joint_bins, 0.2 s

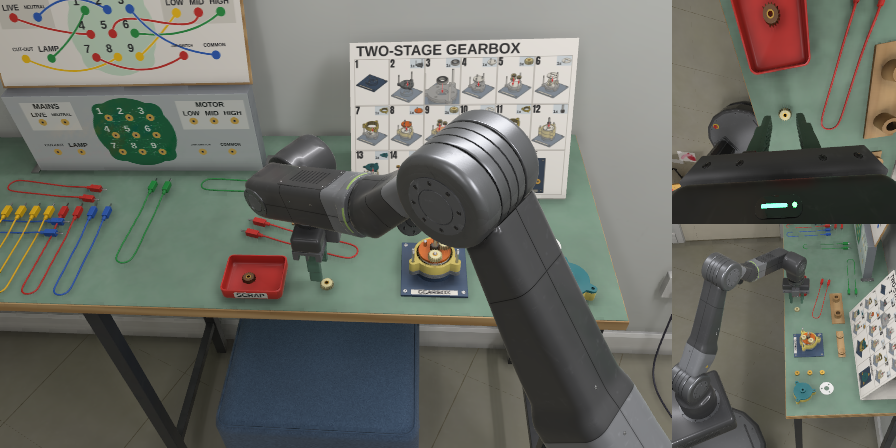R joints -30 45 68 0 66 148, 597 238 59, 0 0 -100, 89 -46 0, 35. Torso joints 405. Base. Camera -88 352 861, 68 -15 -71, -29 -95 -8

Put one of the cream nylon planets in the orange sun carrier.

130 125 133 128 125 128 80 128 128 128 128
